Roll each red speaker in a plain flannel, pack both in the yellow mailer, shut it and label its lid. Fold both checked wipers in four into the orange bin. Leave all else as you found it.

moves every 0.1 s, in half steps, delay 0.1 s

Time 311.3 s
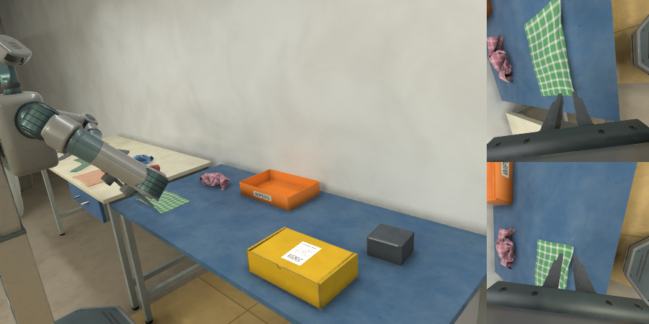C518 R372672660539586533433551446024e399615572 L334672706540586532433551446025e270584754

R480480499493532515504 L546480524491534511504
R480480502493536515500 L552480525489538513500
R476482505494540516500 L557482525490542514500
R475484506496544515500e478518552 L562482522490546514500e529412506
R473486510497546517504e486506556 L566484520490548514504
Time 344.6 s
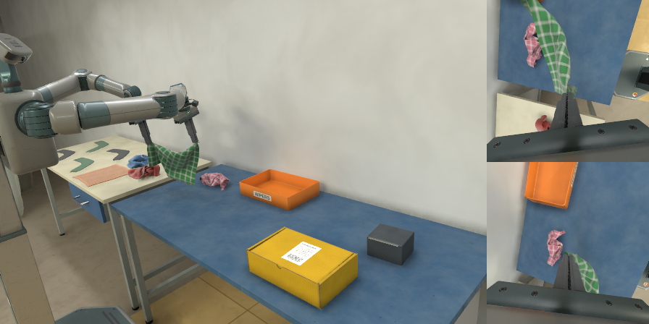C518 R424614710515598513434520428002e412551615 L361614725511599509452513413003e280526755

hold
R503494500
hold
hold
hold
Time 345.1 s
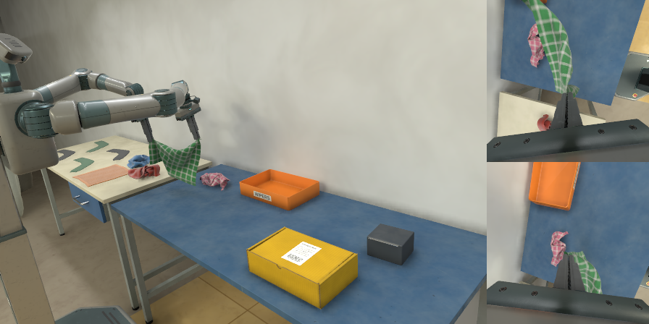C518 R427612711516598514433521429002e411549617 L363612726511599509453513413003e281525754

hold
hold
hold
hold
hold
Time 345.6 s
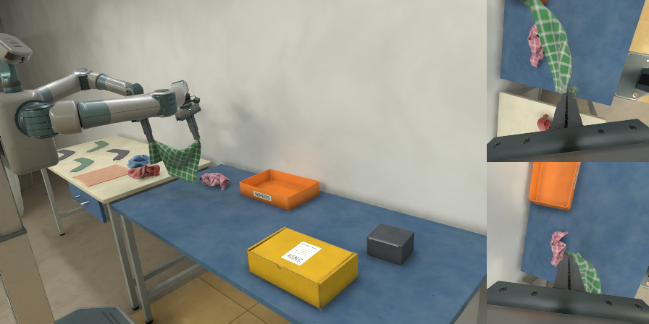C518 R427612711516598514433521429002e411549617 L363612726511599509453513413003e281525754

hold
hold
hold
hold
hold
